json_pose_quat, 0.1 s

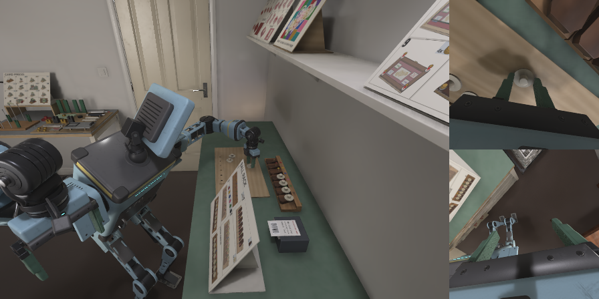R 376 -381 385, 0 0 -100, 0 -100 0, 110. L 402 580 29, -1 1 -100, 80 -59 -2, 40. Base. Camera 794 -489 793, -41 76 -51, 88 47 0
{"right": {"position": [0.376, -0.381, 0.385], "rotation": [0.001, 1.000, 0.000, 0.000], "gripper": 0.110}, "left": {"position": [0.402, 0.580, 0.029], "rotation": [0.008, -0.893, -0.451, 0.002], "gripper": 0.040}, "base": [0.000, 0.000, 0.000]}

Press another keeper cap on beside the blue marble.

{"left": {"position": [0.401, 0.580, 0.027], "rotation": [0.007, -0.893, -0.451, 0.001]}}
